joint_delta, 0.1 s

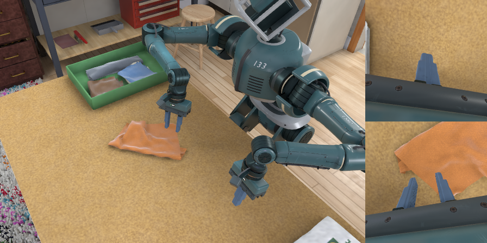R joints 94 27 -92 112 -97 81 52, 423 -34 86, 20 11 -97, 55 -84 1, 36. L joints 119 80 -113 116 -92 80 36, 428 372 119, 27 -1 -96, 0 -100 1, 0. Torso joints 279. Base. Camera 871 787 999, -37 -62 -69, -86 51 1

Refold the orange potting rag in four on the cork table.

R502537499559467502606500 L500500500500500500500504 B500500500
